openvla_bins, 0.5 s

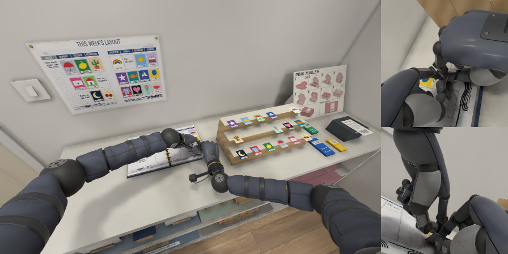R 52 101 741, -22 -1 98, -4 -100 -2, 0, tips 15 42 123, 17 53 125, 6 45 63, -10 43 56, -22 42 51. L -2 125 739, 3 72 69, -55 59 -59, 0, tips 33 -78 95, 29 -112 120, 6 -41 64, -10 -37 59, -22 -38 54. Base. Head -9 42. Camera 605, 0 -74 -67

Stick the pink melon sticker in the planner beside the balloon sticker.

128 128 128 128 128 128 0 128 128 128 128 128 128 128 128 128 128 128 128 128 128 128 121 140 132 128 128 128 0 128 128 128 128 127 128 128 128 128 128 128 128 128 128 128 128 128 128 128 128
